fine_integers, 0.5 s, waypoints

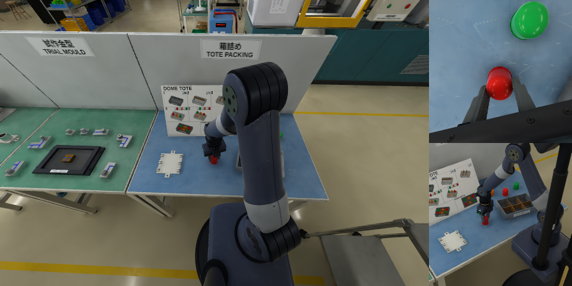R 408 171 42, -1 0 -100, 34 -94 0, 38. Base. Camera 15 157 713, 59 2 -81, 3 -100 0
40831,17130,4197,30920,5475,-148,3839,0,0,0

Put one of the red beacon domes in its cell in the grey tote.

40021,12470,11257,30876,6105,-31,2844,5,-4,0
